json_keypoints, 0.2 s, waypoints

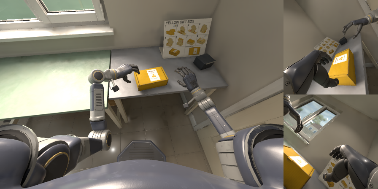R 542 -234 161, 82 35 -45, 35 31 88, 64, tips 14 7 124, 21 86 126, 4 86 125, -13 87 122, -28 89 109. L 538 50 157, 31 -39 -87, -53 68 -50, 65, tips 15 -7 124, 21 -86 126, 4 -86 125, -13 -87 122, -28 -89 109. Base. Head 0 58. Camera 102 -1 646, 53 0 -85, 0 -100 0
{"right": {"points": [443.5, -276.2, 215.1, 527.2, -247.3, 123.8, 556.9, -221.2, 198.3], "thumb": [14.5, 6.7, 124.2], "index": [21.0, 86.2, 125.6], "middle": [3.6, 85.8, 125.2], "ring": [-12.5, 86.9, 122.0], "little": [-27.5, 89.0, 109.0]}, "left": {"points": [501.1, 97.6, 261.4, 515.9, 79.3, 136.3, 560.9, 21.7, 178.7], "thumb": [15.0, -6.8, 124.2], "index": [21.2, -86.1, 125.6], "middle": [3.9, -86.4, 125.2], "ring": [-12.8, -86.9, 121.6], "little": [-27.8, -88.7, 109.1]}, "base": [0.0, 0.0, 0.000], "head": [-0.001, 1.014]}

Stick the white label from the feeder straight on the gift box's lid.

{"done": true}
